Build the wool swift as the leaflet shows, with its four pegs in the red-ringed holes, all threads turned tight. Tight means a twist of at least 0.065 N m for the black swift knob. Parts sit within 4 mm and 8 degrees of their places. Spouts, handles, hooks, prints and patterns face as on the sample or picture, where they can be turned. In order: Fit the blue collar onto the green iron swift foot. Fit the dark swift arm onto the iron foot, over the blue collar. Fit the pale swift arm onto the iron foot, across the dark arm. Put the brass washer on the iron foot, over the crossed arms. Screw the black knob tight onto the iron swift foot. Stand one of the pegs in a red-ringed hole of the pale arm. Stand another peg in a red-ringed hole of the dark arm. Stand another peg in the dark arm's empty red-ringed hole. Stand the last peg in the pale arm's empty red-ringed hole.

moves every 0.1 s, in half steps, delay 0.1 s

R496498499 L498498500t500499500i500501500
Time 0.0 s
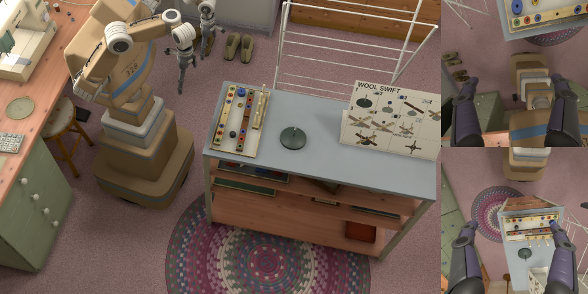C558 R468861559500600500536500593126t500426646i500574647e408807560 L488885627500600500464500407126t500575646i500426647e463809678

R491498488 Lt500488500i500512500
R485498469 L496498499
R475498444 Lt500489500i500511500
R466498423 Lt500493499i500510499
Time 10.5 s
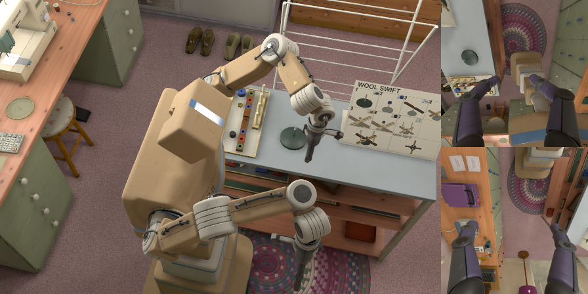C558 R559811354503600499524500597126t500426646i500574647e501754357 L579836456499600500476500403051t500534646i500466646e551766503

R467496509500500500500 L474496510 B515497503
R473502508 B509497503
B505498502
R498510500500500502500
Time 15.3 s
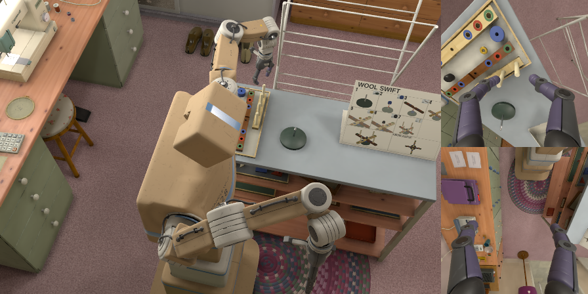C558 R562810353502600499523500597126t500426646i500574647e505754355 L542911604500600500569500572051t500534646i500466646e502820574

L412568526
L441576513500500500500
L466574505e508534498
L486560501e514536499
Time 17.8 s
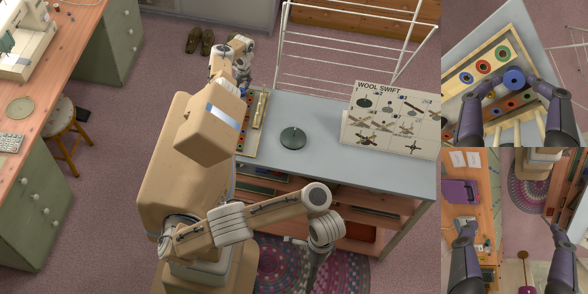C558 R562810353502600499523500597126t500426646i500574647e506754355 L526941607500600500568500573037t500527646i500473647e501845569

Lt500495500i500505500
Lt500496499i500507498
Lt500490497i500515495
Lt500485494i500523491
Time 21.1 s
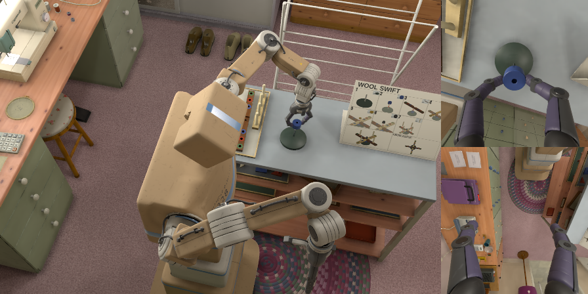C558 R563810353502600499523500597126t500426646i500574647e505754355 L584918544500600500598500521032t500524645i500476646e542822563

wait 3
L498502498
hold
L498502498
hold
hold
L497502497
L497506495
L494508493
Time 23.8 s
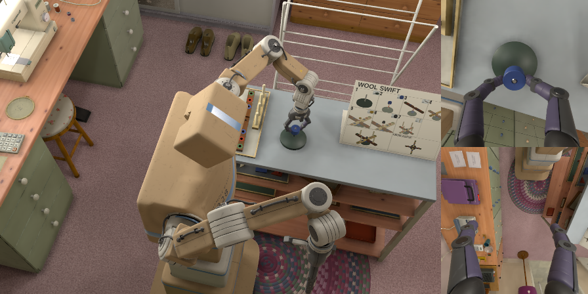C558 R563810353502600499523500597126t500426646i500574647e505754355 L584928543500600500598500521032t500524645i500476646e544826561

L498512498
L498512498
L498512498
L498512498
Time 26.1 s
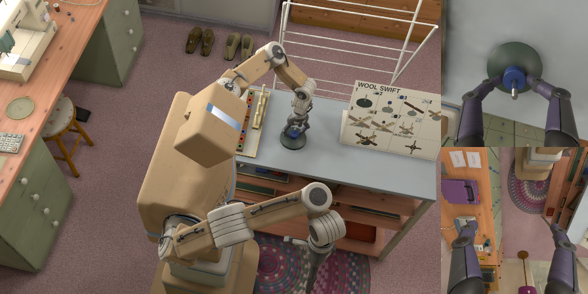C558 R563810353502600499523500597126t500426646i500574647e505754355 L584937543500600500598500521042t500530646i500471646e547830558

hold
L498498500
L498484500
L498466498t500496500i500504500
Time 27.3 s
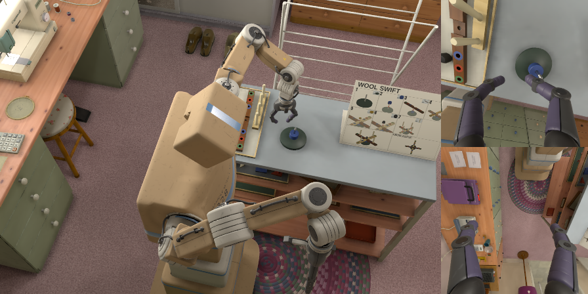C558 R562810353502600499523500597126t500426646i500574647e506754355 L562917547501600501600499506037t500528646i500474646e523820571

L398528519498524502500e418492516
L400532518500524500500
L403534518500524500500
L404536519500522500500
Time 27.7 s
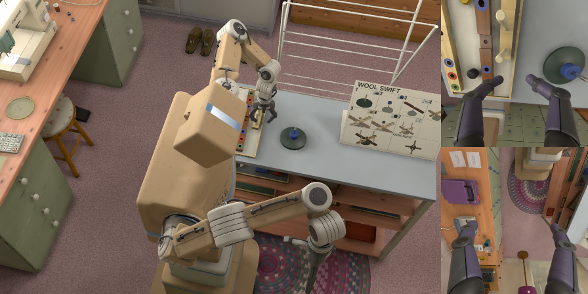C558 R562810353502600499523500597126t500426646i500574647e506754355 L541923551500600500599500488039t500528646i500473647e508818574

L420542516500516500500
L437546512500510500500
L462542506
L482534502e522498497
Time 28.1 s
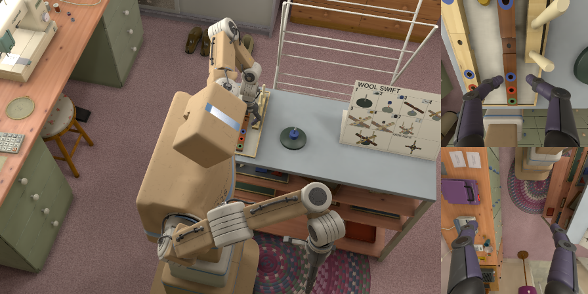C558 R562810353502600499523500597126t500426646i500574647e506754355 L529931554500600500598500480039t500528646i500473647e504817574

L494524499e524498499
L498512498e514496499
L498506498
hold
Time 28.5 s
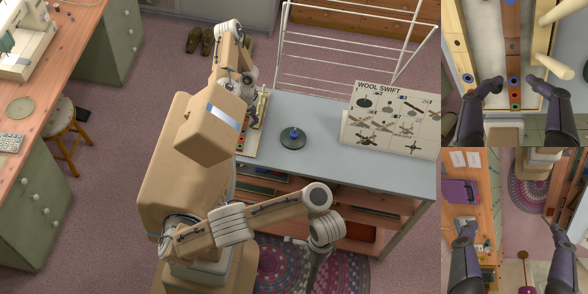C558 R563810353502600499523500597126t500426646i500574647e506754355 L528934554500600500598500480039t500528646i500472647e508817574

hold
hold
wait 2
L498520498
L496536499
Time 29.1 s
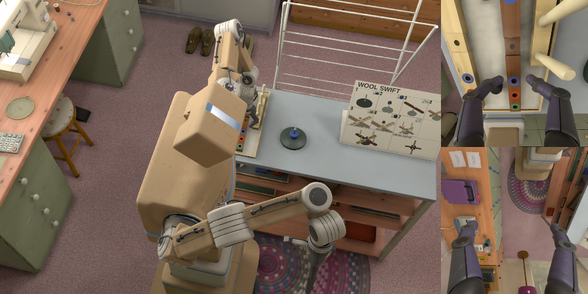C558 R562810353502600499523500597126t500426646i500574647e506754355 L528935554500600500598500480039t500528646i500473647e510818574

L495542497e542516497
L497534497e536512496
L497520497
hold
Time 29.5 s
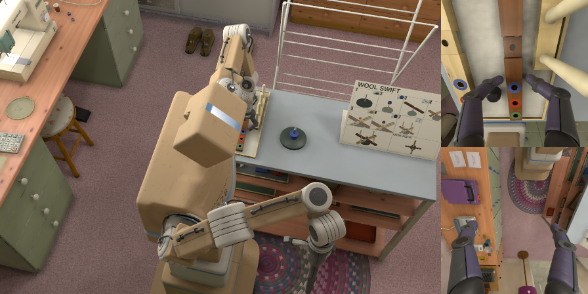C558 R563810353502600499523500597126t500426646i500574647e506754355 L528942554500600500598500480039t500528646i500472647e518821573

hold
Lt500495500i500505500
hold
L498502500t500495500i500505500
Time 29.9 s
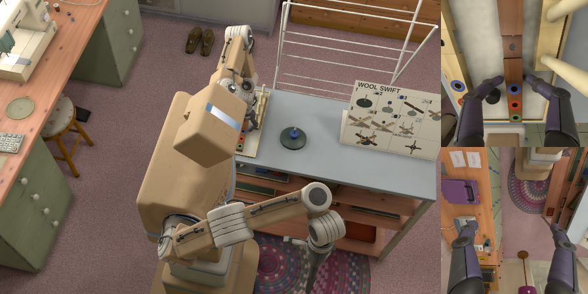C558 R562810353502600499523500597126t500426646i500574647e506754355 L528942554500600500598500480035t500526646i500474647e518821573

Lt500495500i500505500
Lt500495500i500505500
Lt500499500i500501500
Lt500489496i500517494
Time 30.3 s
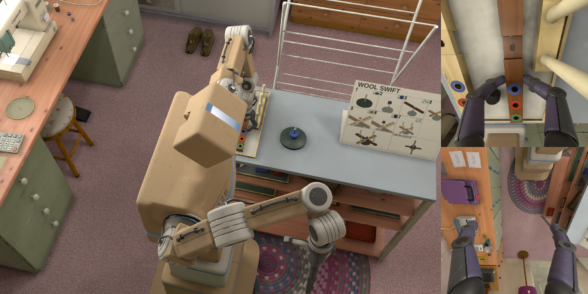C558 R562810353502600499523500597126t500426646i500574647e506754355 L528942554500600500598500480025t500521646i500479647e518821573

Lt500478490i500532484
L498500498t500470485i500542476
L498484498
L498462498e463468508
L500436498e446450506
L503414497e433440505
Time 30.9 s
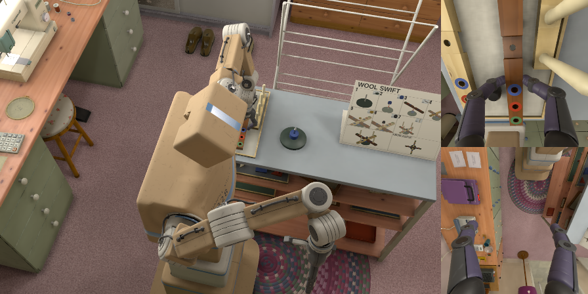C558 R563810353502600499523500597126t500426646i500574647e506753354 L528937554500600500598500480023t500520645i500480646e511816574

L508404498500502500500
L516398498498506500500
L528400498500512500500
L540410497500520500500
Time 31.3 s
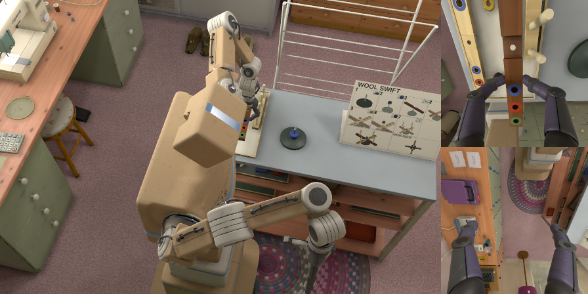C558 R562810353502600499523500597126t500426646i500574647e506754355 L531916554500600499597499478023t500520645i500480646e499805573

L552432493500528502500
L559454489500534502500
L562480484500538500500
L561498480500538500500
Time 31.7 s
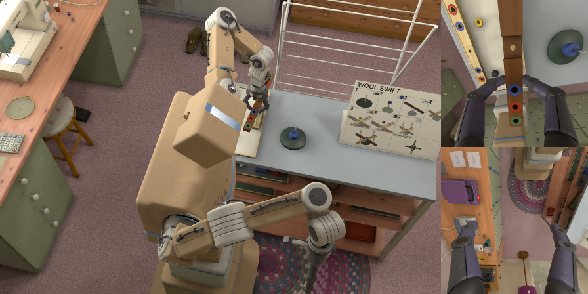C558 R562810353502600499523500597126t500426646i500574647e506754355 L540904553500600500592500461023t500520645i500480646e502804573

L560510476500536500500
L561516472500538500500
L562520466500538498500
L560522464502536498500
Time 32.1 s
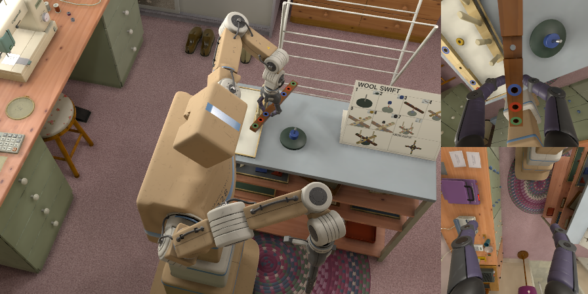C558 R563810353502600499523500597126t500426646i500574647e506754355 L553905548499600499578500437023t500520645i500480646e514811573

L557524461502536498500
L554528459500536500500
L550536458500528500500
L539544465502516498500e555534473
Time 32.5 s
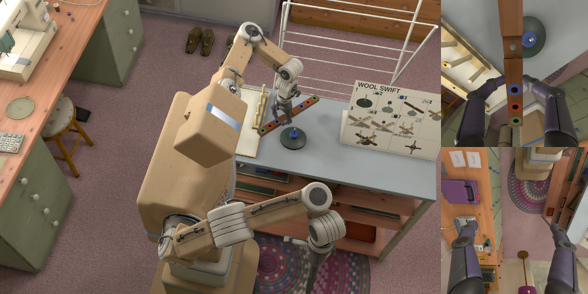C558 R563810353502600499523500597126t500426646i500574647e506754355 L567911540499600499557500418023t500520645i500480646e531823568

L523544476502508498500
L508532490
L497520497
hold
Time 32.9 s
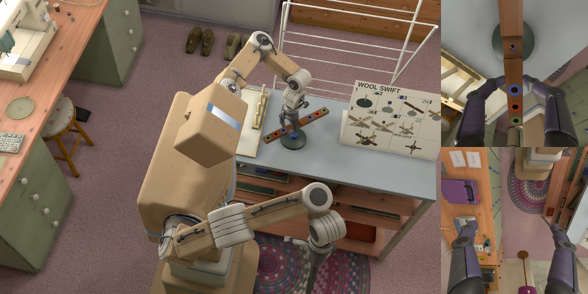C558 R563810353502600499523500597126t500426646i500574647e505753354 L572919536499600500552500415023t500520645i500480646e536827566

hold
hold
hold
hold
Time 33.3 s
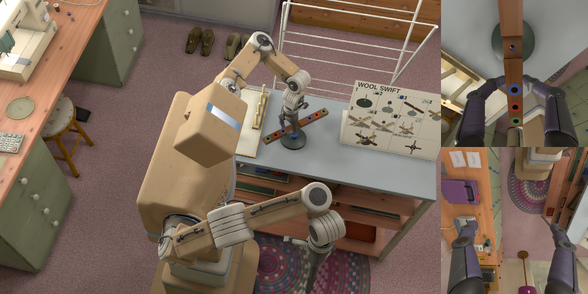C558 R562810353502600499523500597126t500426646i500574647e506753355 L572919536500600500552500415023t500520645i500480646e536827566

hold
L498504498502500498500
L496508499505500493500
L496510499506500488500
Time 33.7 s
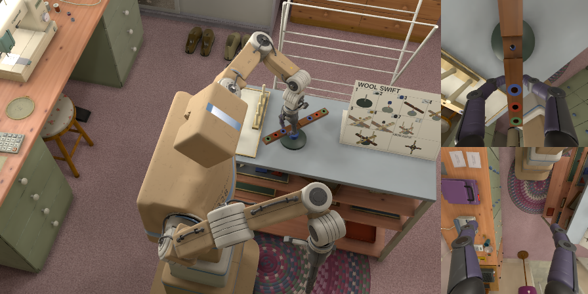C558 R563810353502600499523500597126t500426646i500574647e506753355 L572919536501600501552500415023t500520645i500480646e535827566

L498512498506500488500
L498512498
L498514498
L498514500
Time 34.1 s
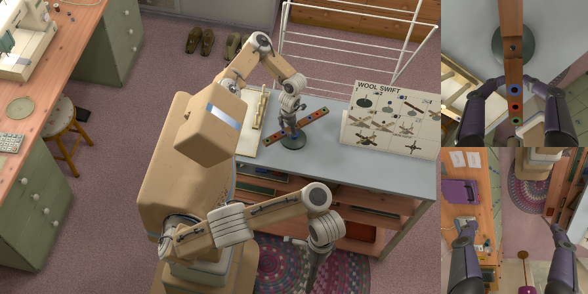C558 R562810353502600499523500597126t500426646i500574647e506753355 L572922536506600504552500415023t500520645i500480646e535827566

L498514498
L498512498
L498512498
L498512498
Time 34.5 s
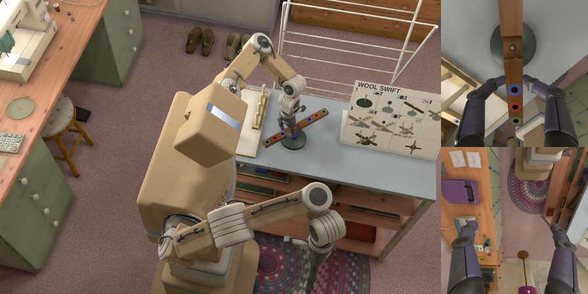C558 R563810353502600499523500597126t500426646i500574647e506753355 L572924536506600504552500415023t500520645i500480646e535828566

L498512498
L498512498
L498512498
L498512498
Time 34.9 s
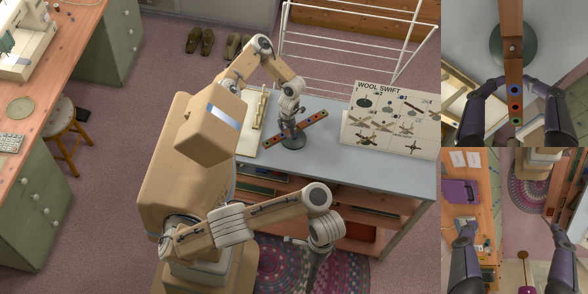C558 R563810353502600499523500597126t500426646i500574647e506753355 L572927536506600504552500415023t500520645i500480646e535829565

L498512498
L498512498
L498512498
L498512500
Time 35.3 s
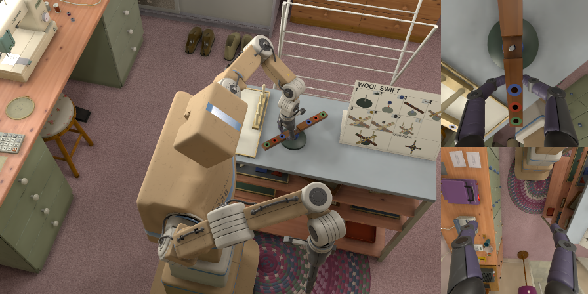C558 R563810353502600499523500597126t500426646i500574647e506753355 L572929536506600504552500415023t500520645i500480646e536831565

L498514500
L498514498
hold
L498504498
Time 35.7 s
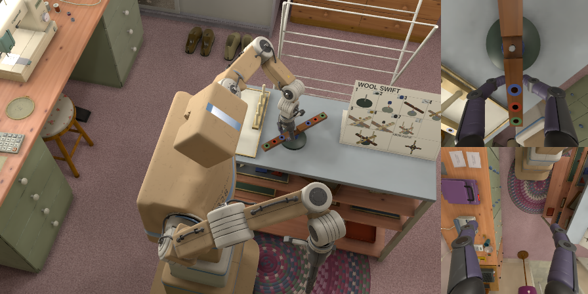C558 R563810353502600499523500597126t500426646i500574647e506753355 L572932536506600504552500415023t500520645i500480646e536832564

hold
hold
Lt500475488i500538479
Lt500488496i500519493
Lt500501500i500500501
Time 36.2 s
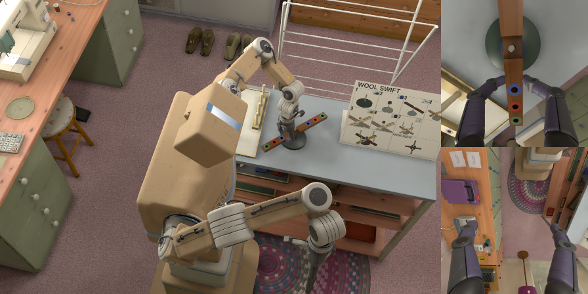C558 R563810353502600499523500597126t500426646i500574647e506753355 L572932536506600504552500415023t500520645i500480646e536832564

Lt500503500i500498500
Lt500504500i500496500
Lt500506500i500494499
Lt500506500i500494500
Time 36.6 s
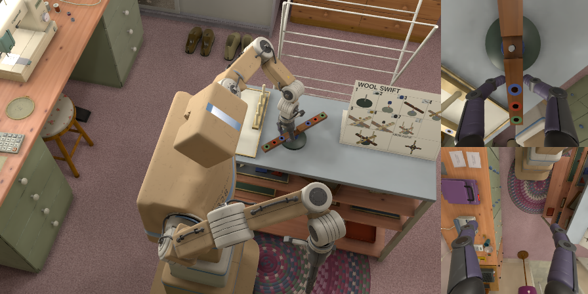C558 R563810353502600499523500597126t500426646i500574647e506753355 L572932536506600504552500415030t500524646i500477647e536832564

Lt500504500i500496500
Lt500503500i500497500
L498488498t500509500i500491500
L498470498i500491500
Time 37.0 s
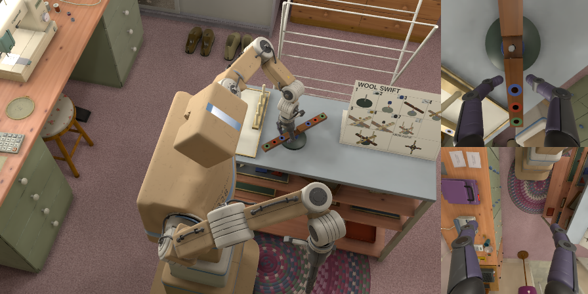C558 R563810353502600499523500597126t500426646i500574647e506753355 L572932536506600504552500415040t500529646i500472646e536832564

L491450504
L480438511500498502500
L461440527500492502500
L438452543498484502500
